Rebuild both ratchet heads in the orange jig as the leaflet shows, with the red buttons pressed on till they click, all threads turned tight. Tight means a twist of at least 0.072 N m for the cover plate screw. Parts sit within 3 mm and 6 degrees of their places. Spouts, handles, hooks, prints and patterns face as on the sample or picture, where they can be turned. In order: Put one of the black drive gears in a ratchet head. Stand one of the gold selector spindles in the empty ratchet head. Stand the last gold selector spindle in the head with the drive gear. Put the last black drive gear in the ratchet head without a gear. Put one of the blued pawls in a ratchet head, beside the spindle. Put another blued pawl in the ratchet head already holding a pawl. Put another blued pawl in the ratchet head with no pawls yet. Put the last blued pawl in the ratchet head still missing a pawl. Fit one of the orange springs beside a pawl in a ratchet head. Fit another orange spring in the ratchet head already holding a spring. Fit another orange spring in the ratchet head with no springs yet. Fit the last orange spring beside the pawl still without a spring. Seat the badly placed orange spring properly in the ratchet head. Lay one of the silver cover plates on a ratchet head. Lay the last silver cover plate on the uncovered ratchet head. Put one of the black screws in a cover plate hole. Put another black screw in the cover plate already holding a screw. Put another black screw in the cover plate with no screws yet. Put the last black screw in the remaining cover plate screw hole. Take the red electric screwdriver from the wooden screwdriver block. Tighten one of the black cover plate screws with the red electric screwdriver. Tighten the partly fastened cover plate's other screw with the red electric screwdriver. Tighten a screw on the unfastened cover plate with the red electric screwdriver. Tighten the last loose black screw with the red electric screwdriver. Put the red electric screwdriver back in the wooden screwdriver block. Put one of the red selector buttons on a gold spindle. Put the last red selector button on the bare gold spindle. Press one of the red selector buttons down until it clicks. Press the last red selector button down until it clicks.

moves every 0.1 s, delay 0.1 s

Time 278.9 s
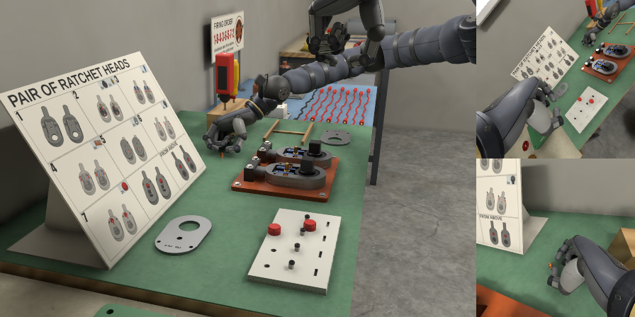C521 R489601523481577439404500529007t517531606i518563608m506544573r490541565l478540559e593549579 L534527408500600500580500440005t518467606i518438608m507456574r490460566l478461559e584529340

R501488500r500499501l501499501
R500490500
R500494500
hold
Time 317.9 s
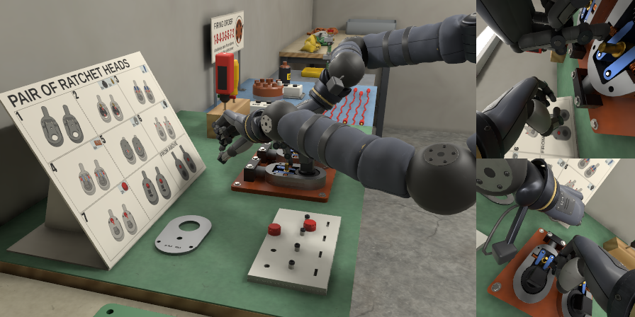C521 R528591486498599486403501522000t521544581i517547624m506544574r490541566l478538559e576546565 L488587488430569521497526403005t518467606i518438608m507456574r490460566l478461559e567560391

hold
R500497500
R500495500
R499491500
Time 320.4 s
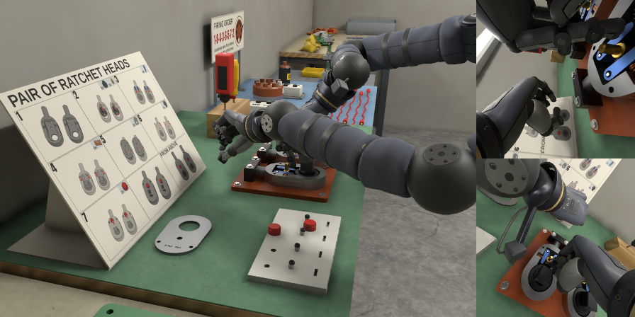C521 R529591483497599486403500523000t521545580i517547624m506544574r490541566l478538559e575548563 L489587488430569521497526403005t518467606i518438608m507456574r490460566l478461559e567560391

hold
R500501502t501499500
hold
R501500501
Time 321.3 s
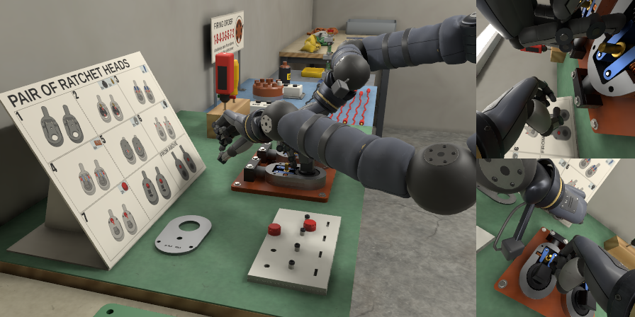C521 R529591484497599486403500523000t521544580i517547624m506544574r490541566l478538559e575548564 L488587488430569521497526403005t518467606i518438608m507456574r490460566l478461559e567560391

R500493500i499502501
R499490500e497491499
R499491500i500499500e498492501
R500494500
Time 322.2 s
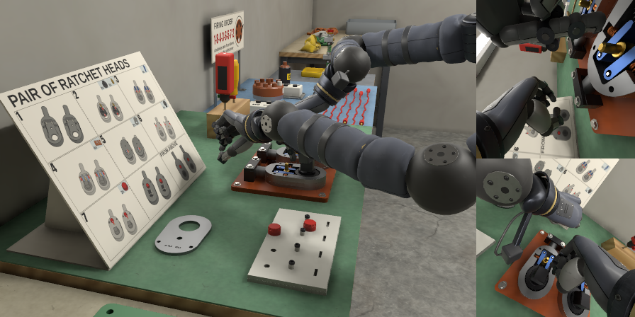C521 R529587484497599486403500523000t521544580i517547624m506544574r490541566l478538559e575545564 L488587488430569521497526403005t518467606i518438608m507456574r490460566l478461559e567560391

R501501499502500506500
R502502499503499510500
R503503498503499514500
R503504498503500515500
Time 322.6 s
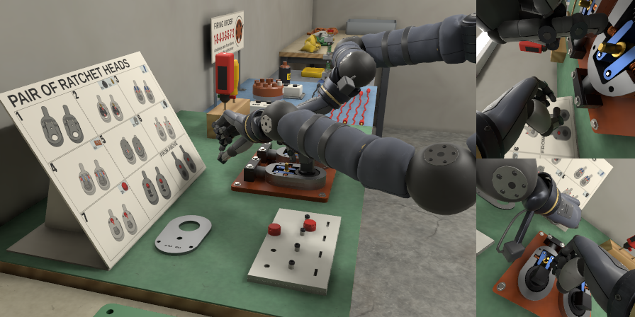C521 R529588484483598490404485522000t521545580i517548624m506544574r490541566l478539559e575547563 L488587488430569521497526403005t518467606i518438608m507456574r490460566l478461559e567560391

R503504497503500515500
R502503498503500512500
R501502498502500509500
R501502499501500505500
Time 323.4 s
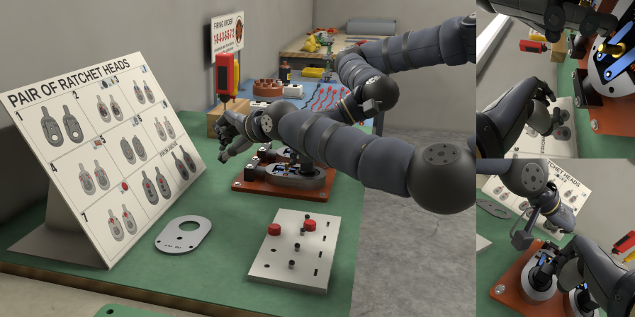C521 R530589483463593494409465521000t521545580i517548624m506544574r490541566l478538559e575552562 L489587488430569521497526403005t518467606i518438608m507456574r490460566l478461559e567560391

R499507499
R499504499
hold
R501501500
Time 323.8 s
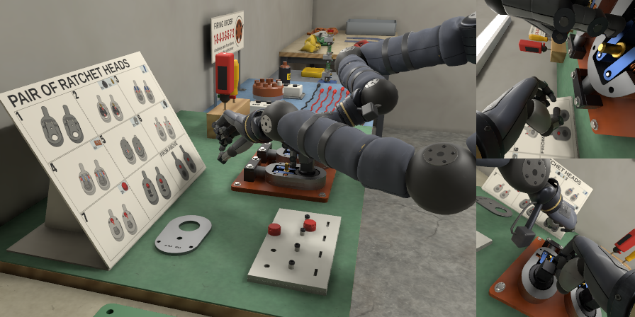C521 R530591484464593494408466521000t521544580i517548624m506544574r490541566l478538559e576553562 L489587488430569521497526403005t518467606i518438608m507456574r490460566l478461559e567560391

Rt501500500
R500500501
hold
R500500500
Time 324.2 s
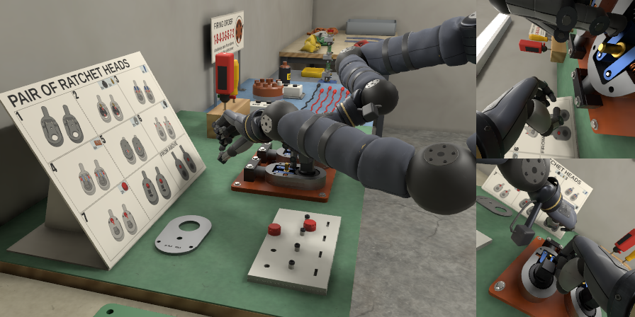C521 R530591484464593494408466521000t521544580i517548624m506544574r490541566l478539559e576553563 L488587488430569521497526403005t518467606i518438608m507456574r490460566l478461559e567560391

hold
hold
R500499499t500501500
R500498499e497496498
R499498497
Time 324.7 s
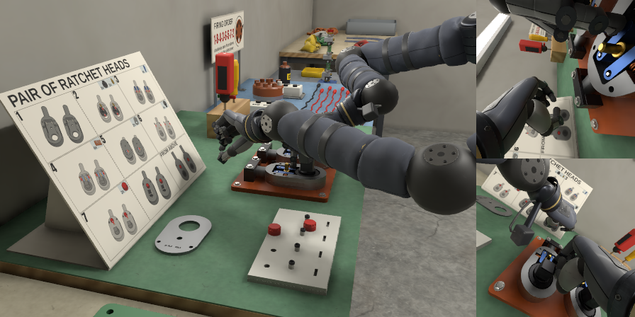C521 R530591484464593494408466521000t521544581i517548624m506544574r490541566l478539559e576552562 L488587488430569521497526403005t518467606i518438608m507456574r490460566l478461559e567560391

R499499496
R499501497
hold
R500502499
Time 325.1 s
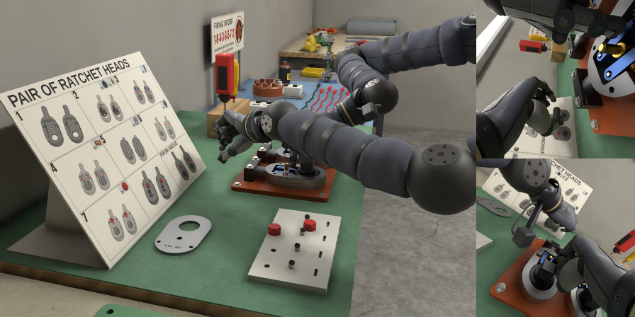C521 R530591483464593494408466521000t521544580i517548624m506544574r490541566l478539559e575552562 L489587488430569521497526403005t518467606i518438608m507456574r490460566l478461559e567560391

R500503499t501500500
hold
R500502500
hold
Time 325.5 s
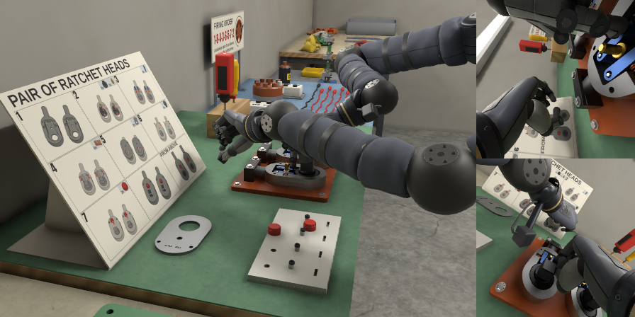C521 R530591484464593494408466521000t521544580i517547624m506544574r490541566l478538559e575552562 L489587488430569521497526403005t518467606i518438608m507456574r490460566l478461559e567560391

R500501501t501500500
hold
hold
hold
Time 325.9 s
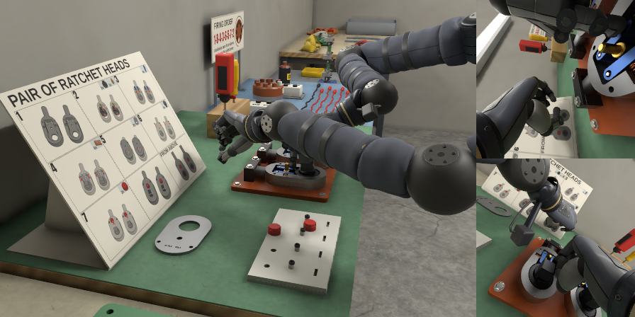C521 R530591484464593494408466521000t521544580i517547624m506544574r490541566l478538559e576552562 L489587488430569521497526403005t518467606i518438608m507456574r490460566l478461559e567560391

R500500499
hold
R500499499
R500498499
R500496500
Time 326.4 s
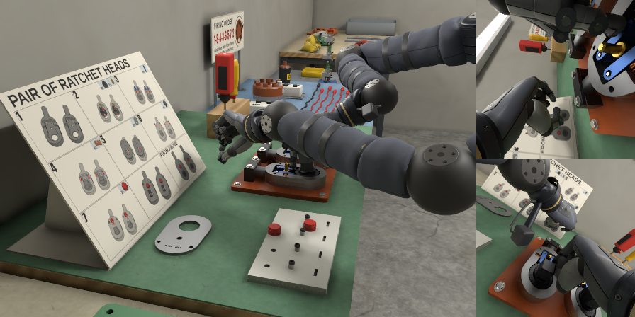C521 R530591484464593494408466521000t521544580i517548624m506544574r490541566l478538559e575552562 L488587488430569521497526403005t518467606i518438608m507456574r490460566l478461559e567560391

R500493500
R501489501
R501487501
R501489501
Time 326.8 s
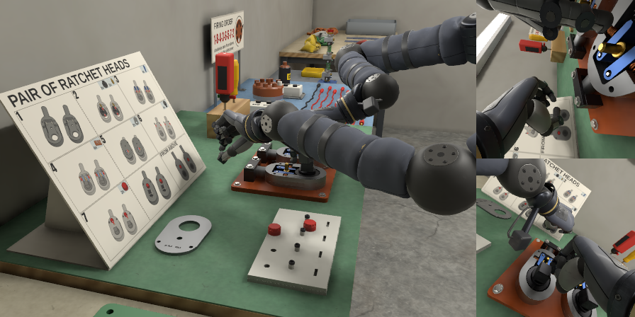C521 R530587484464593494408466521000t522544580i517548624m506544574r490541566l478538559e575550563 L488587488430569521497526403005t518467606i518438608m507456574r490460566l478461559e567560391

R501493501t499500500
R500496501
hold
R500500500
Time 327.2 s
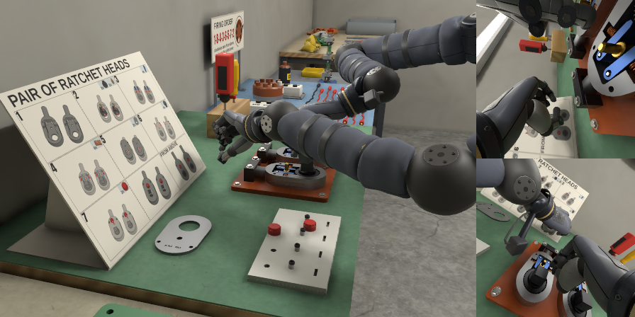C521 R530585484464593494408466521000t521544580i517548624m506544574r490541566l478539559e575549563 L488587488430569521497526403005t518467606i518438608m507456574r490460566l478461559e567560391

hold
R500501500
R499504499
R499507497
R498508497
R498507497
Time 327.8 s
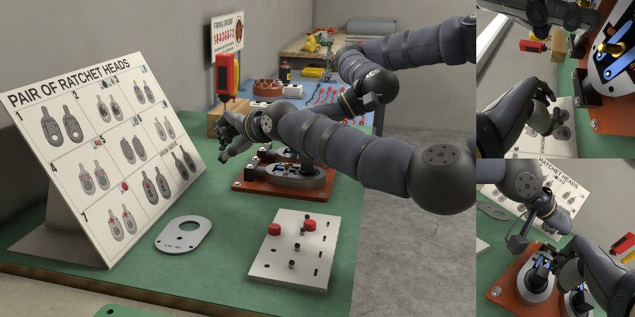C521 R529588484464593494408466521000t521544580i517548624m506544574r490541566l478539559e575551562 L488587488430569521497526403005t518467606i518438608m507456574r490460566l478461559e567560391

R499506498
R500505499e499499499
R500505499
R499507499
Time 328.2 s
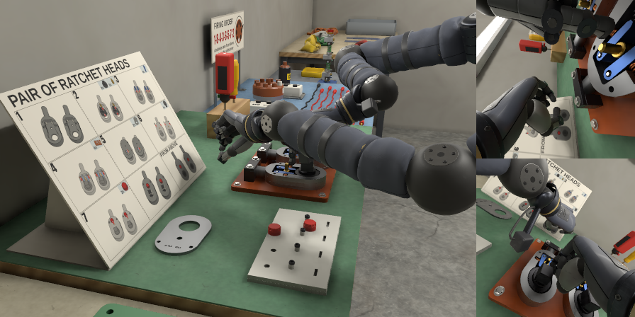C521 R529589483464593494409466521000t520545580i517548624m506544574r490541566l478539559e575551562 L489587488430569521497526403005t518467606i518438608m507456574r490460566l478461559e567560391

R499509499
R499509499t501499501
hold
R501501499
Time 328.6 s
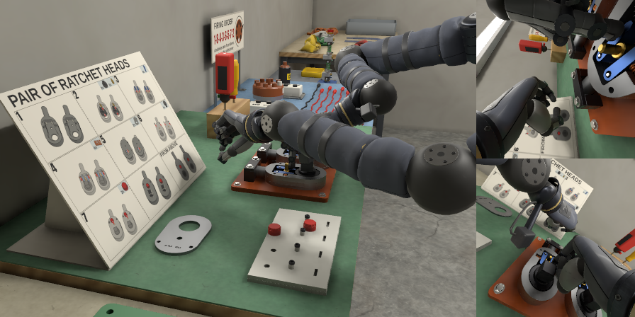C521 R529591484464593494408466521000t520544580i517547624m506544574r490541566l478539559e575552562 L488588488430569521497526403005t518467606i518438608m507456574r490460566l478461559e567560391

R501502500
R501502501t501499500
hold
R501501501t501499500
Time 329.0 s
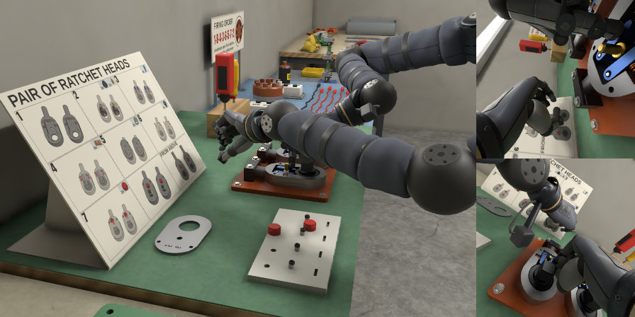C521 R529591484464593494409466521000t521544580i517547624m506544574r490541566l478538559e576552562 L489587488430569521497526403005t518467606i518438608m507456574r490460566l478461559e567560391

hold
hold
hold
R500499500
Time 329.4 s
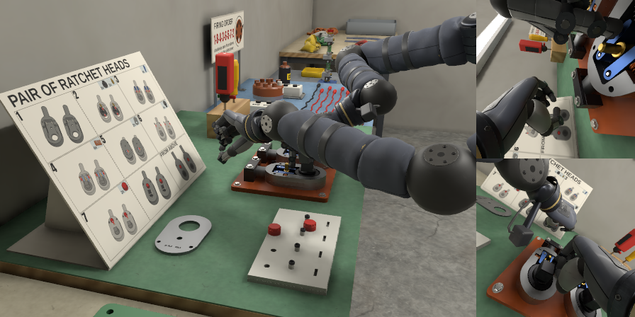C521 R529591484464593494408466521000t521544580i517548624m506544574r490541566l478538559e576552563 L488587488430569521497526403005t518467606i518438608m507456574r490460566l478461559e567560391

R500496500
R500494500
R500493499
R500495499500498500500t500501500
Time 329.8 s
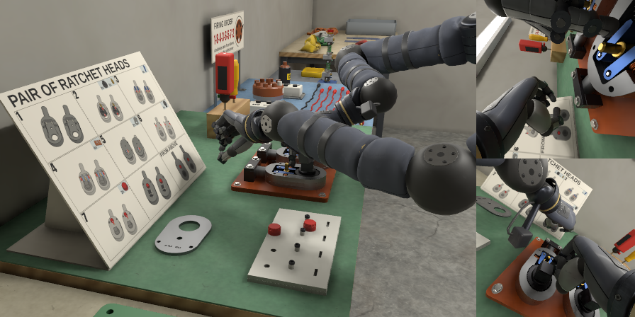C521 R529590484464593494408466521000t522543580i517548624m506544574r490541566l478538559e575551563 L488587488430569521497526403005t518467606i518438608m507456574r490460566l478461559e567560391

R500497500500496500500
R500497501500492500500
R500496501500488500500
R500495501500486500500
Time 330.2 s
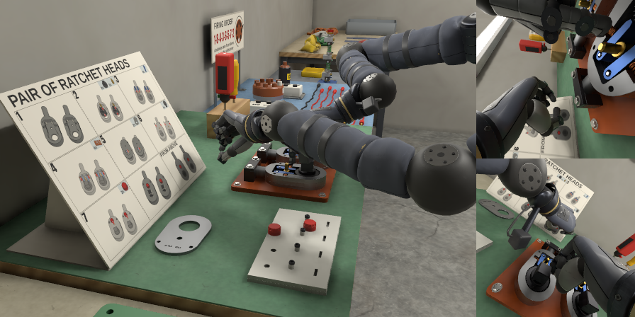C521 R529588484465593491407466513000t522544580i517548624m506544574r490541566l478539559e579549567 L488587488430569521497526404005t518467606i518438608m507456574r490460566l478461559e567560391

R500495500500486500500e514487518
R500496500500486500500e514487517
R500496500500487500500e513488515
R500497501499490500500
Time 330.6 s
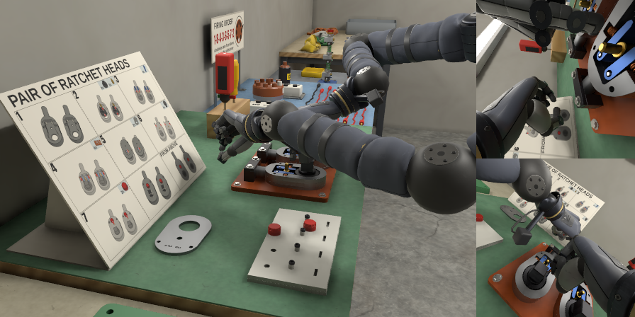C521 R529586484468593484406466491000t522544580i517548624m506544574r490541566l478539559e584544574 L488587488430569521497526403005t518467606i518438608m507456574r490460566l478461559e567560391

R499497500499493500500
hold
hold
hold
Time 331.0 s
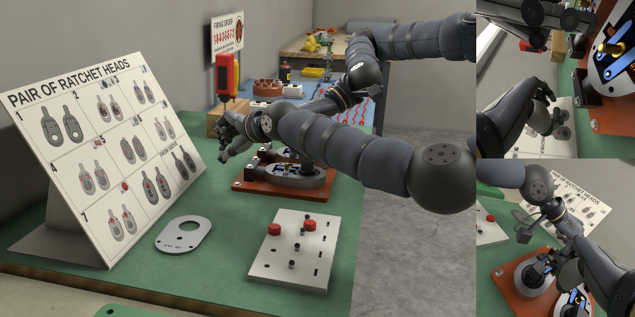C521 R529586484469593481407466485000t522544580i517548624m506544574r490541566l478539559e586542576 L488587488430569521497526403005t518467606i518438608m507456574r490460566l478461559e567560391

R500504500
R500507499
R500508499
R499508499
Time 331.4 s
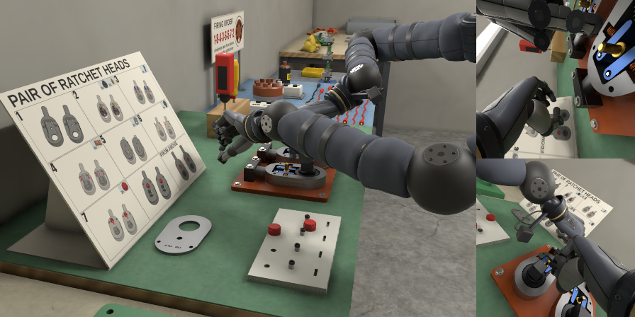C521 R529588484469593481407466486000t522544580i517548624m506544574r490541566l478539559e586543575 L489587488430569521497526403005t518467606i518438608m507456574r490460566l478461559e567560391

R500506499
R500504499
R500504499
R500505500
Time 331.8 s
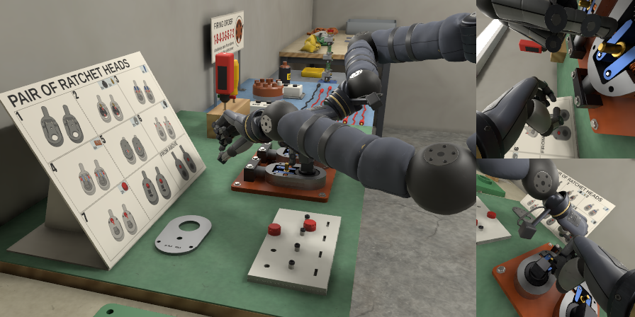C521 R529590483469593481407466486000t522544580i517548624m506544574r490541566l478539559e586545575 L488587488430569521497526403005t518467606i518438608m507456574r490460566l478461559e567560391

R500505500
R500504500
hold
R501501501
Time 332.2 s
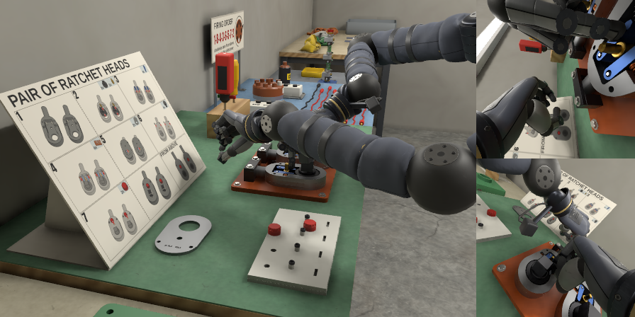C521 R529591483469593481407466486000t522544580i517548624m506544574r490541566l478539559e586545575 L489587488430569521497526403005t518467606i518438608m507456574r490460566l478461559e567559391

hold
R501501502
R501501502
R500501502
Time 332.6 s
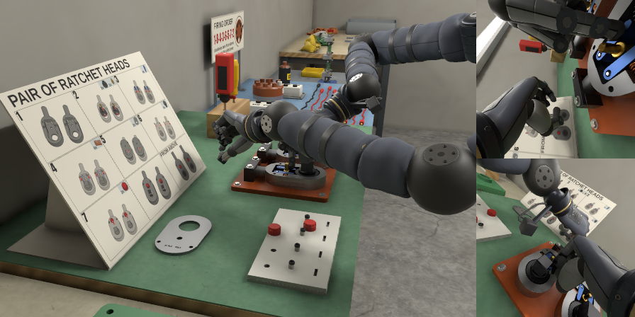C521 R529591484469593481407466486000t522544580i517548625m506544574r490541566l478539559e587545575 L489587488430569521497526403005t518467606i518438608m507456574r490460566l478461559e567560391

hold
R500501501
Ri500499500
hold
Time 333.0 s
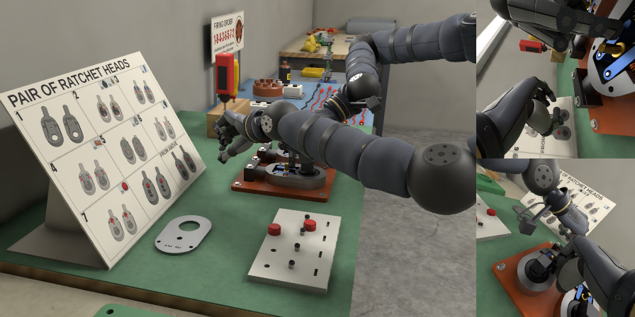C521 R529591484469593481407466486000t522544580i517548625m506544574r490541566l478539559e587545575 L489587488430569521497526403005t518467606i518438608m507456574r490460566l478461559e567560391

hold
R500501501
hold
R500501502
hold
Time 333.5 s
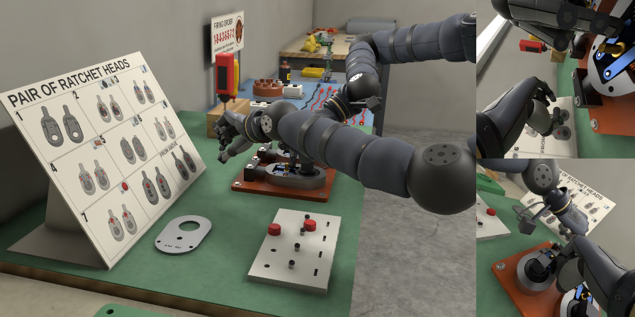C521 R529592485469593481407466486000t522544580i517547624m506544574r490541566l478539559e587545576 L489587488430569521497526403005t518467606i518438608m507456574r490460566l478461559e567560391

hold
Ri500501500
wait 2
R500499500i500502501
Ri500501501
R500498500i499503501
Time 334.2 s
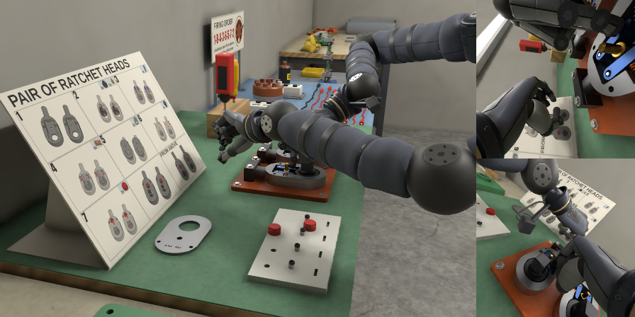C521 R529591485469593481407466486000t522544580i518547624m506544574r490541566l478539559e587545576 L488587488430569521497526403005t518467606i518438608m507456574r490460566l478461559e567560391

R500497500
R500496499i500501500
R501494499i500499500
R502491498
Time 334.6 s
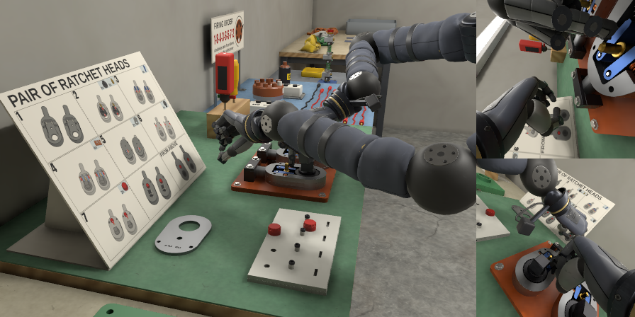C521 R529590485469593481407466486000t522544580i517548625m506544574r490541566l478539559e587544576 L488587488430569521497526403005t518467606i518438608m507456574r490460566l478461559e567560391

R502489498
R502490498
R501493498
hold
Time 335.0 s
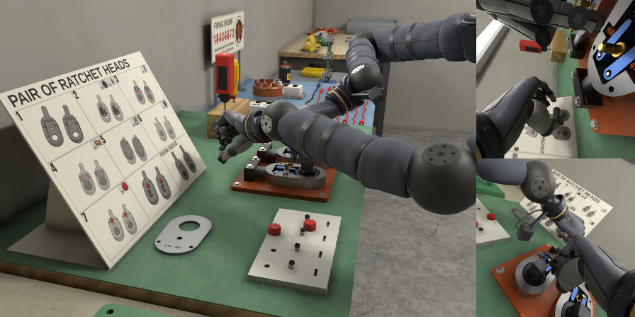C521 R530586484469593481407466486000t522544580i517548625m506544574r490541566l478539559e587543576 L488587488430569521497526403005t518467606i518438608m507456574r490460566l478461559e567560391

R500499500
hold
hold
R500500500500501498500
R499500500500503496500
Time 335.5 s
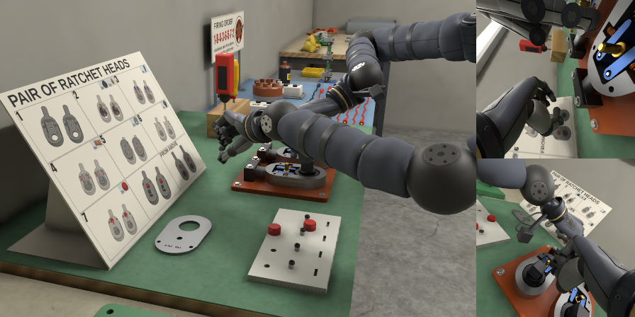C521 R530586484470593481407467486000t522544580i517548625m506544574r490541566l478538559e586543576 L489587488430569521497526403005t518467606i518438608m507456574r490460566l478461559e567560391

R498499500500506491500
R498499501500508487500e487490492
R497499501500509485500
R497499502500509485500
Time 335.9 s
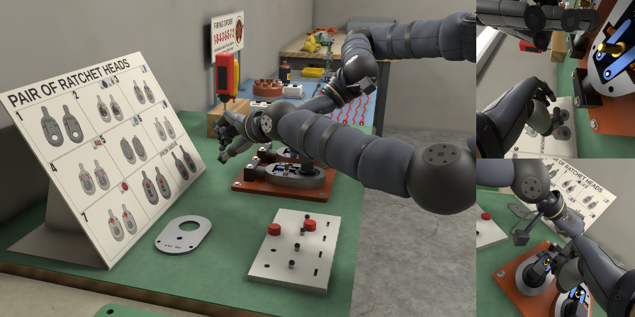C521 R529586485484597483401483497000t522544580i517548625m506544574r490541566l478538559e582540572 L488587488430569521497526403005t518467606i518438608m507456574r490460566l478461559e567560391

R497499501500509484500
R497499502500510484500
R497499502500510484500
R497499502500510485500
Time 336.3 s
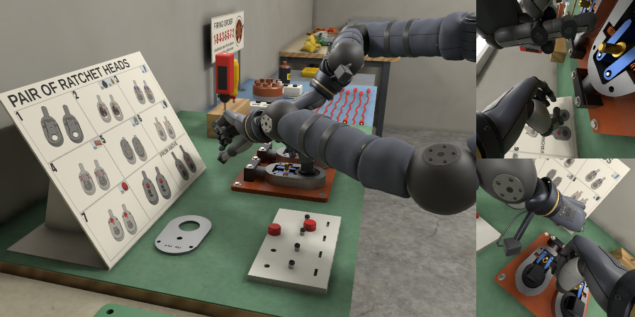C521 R529586486508598484401510513000t522544580i517548625m506544574r490541566l478539559e577538568 L488587488430569521497526403005t518467606i518438608m507456574r490460566l478461559e567560391

R497500502500510485500
R497500502499509484500
R497500502499509484500
R497500502500510484500e490494489
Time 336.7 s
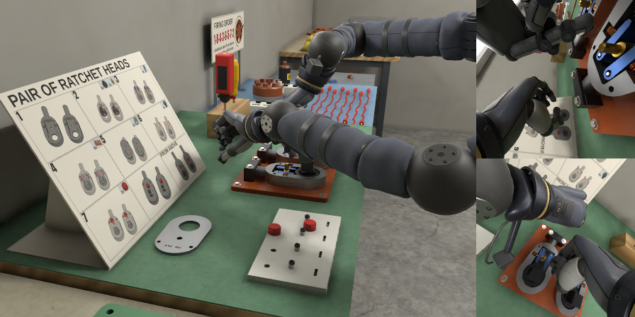C521 R528586486525595480408530525000t522544580i517548625m506544574r490541566l478539559e573537564 L488587488430569521497526403005t518467606i518438608m507456574r490460566l478461559e567560391

R498500502500510485500
R498500502500509485500
R498500502500508485500
R498501502500508487500
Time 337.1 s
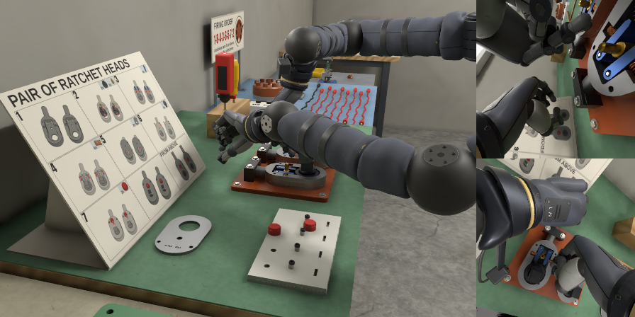C521 R528585487543587476421550537000t522544580i517548625m506544574r490541566l478539559e569536559 L488587488430569521497526403005t518467606i518438608m507456574r490460566l478461559e567560391

R499502501500505492500
R499504501500503496500
R500506500
R500509500
